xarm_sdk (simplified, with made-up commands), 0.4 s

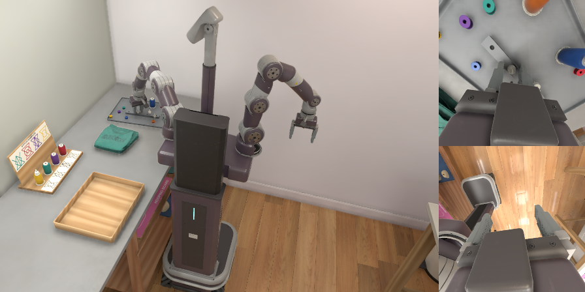R 170 -426 280, 0 0 -100, 0 -100 0, 94. L 452 571 36, 20 19 -96, 69 -72 0, 34. Base. Camera -1285 -294 1316, 76 14 -63, 24 -97 7
right.set_servo_cartesian([169.9, -426.5, 279.8, 180.0, 0.1, 0.0])
right.set_gripper_position(850)
left.set_servo_cartesian([451.7, 570.8, 35.9, 179.9, -16.1, 44.0])
left.set_gripper_position(307)
base.move(0.0, 0.0, 0.0)

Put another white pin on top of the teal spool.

right.set_servo_cartesian([170.0, -426.3, 279.8, 180.0, 0.1, 0.0])
left.set_servo_cartesian([451.8, 570.7, 35.0, 179.9, -16.1, 44.1])
left.set_gripper_position(126)
base.move(0.0, 0.1, 0.0)
